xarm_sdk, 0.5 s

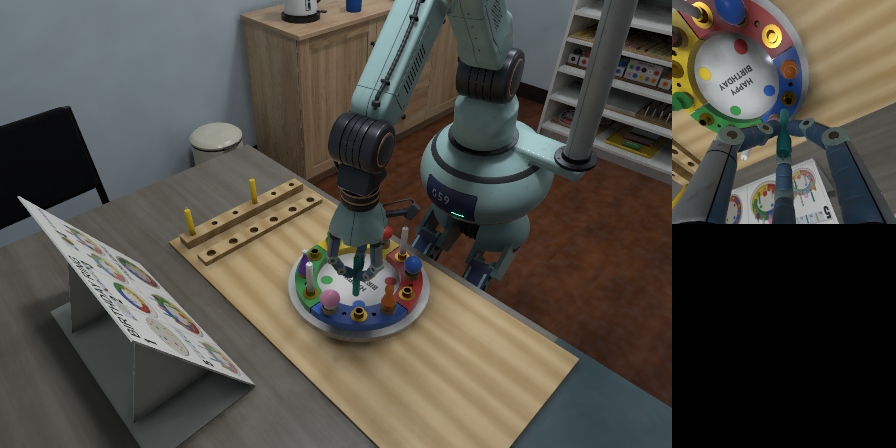R 492 107 154, 0 -1 -100, 87 49 -1, 8, tips 0 -13 146, 11 6 145, -10 6 146. Base. Camera 934 518 744, -54 -56 -63, -72 69 0
arm.set_servo_cartesian([492.1, 107.4, 154.1, -179.5, 0.5, 119.2])
arm.set_gripper_position(49)
arm.move_thumb(0.0, -12.5, 145.9)
arm.move_index(10.6, 6.2, 145.5)
arm.move_middle(-9.9, 5.7, 145.6)
base.move(0.0, 0.0, 0.0)

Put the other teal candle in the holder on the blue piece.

arm.set_servo_cartesian([491.6, 117.4, 126.7, -179.9, 0.1, 119.2])
arm.set_gripper_position(0)
arm.move_thumb(0.0, -5.2, 142.5)
arm.move_index(1.5, 0.8, 140.2)
arm.move_middle(-0.7, 0.3, 140.3)
